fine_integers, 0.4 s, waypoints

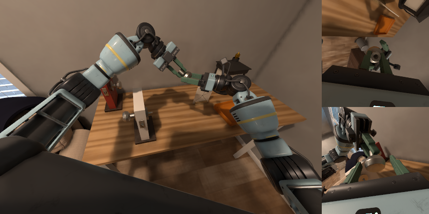R 609 12 319, 18 98 -4, 95 -19 -23, 80. L 616 40 336, 7 -75 -65, 54 -52 66, 24. Base. Camera 146 20 576, 68 17 -71, 24 -97 0
60930,1240,31936,-14607,-9457,-11555,8018,61609,3988,33616,21890,6761,-2173,2443,0,0,0

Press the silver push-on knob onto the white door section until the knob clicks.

60952,1227,31954,-14609,-9452,-11561,4018,61570,3993,33630,21874,6758,-2180,24,13,-5,-1
